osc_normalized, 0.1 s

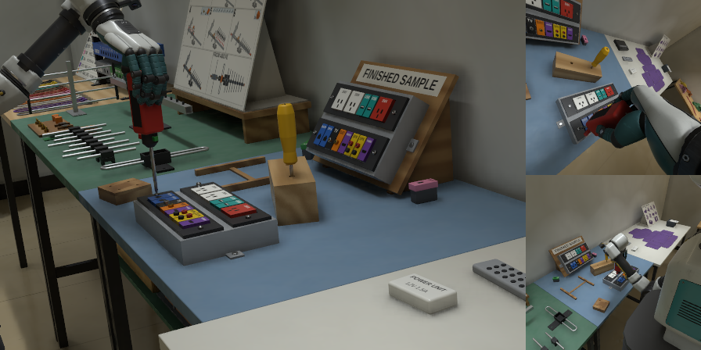R 439 -330 225, -8 -5 -100, 54 -84 0, 34, tips 29 23 124, 20 73 126, 3 70 125, -13 65 121, -27 68 110. Base. Camera 50 -1807 455, 36 90 -25, 91 -40 -10

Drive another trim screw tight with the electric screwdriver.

[0.001, -0.001, -0.014, 0.000, 0.000, 0.000, 0.61, -0.001, -0.009, 0.006, 0.000, 0.000, 0.000, 0.002, 0.006, 0.000, 0.000, -0.010, 0.000, 0.000, 0.000, 0.000, 0.000, 0.000, 0.000]
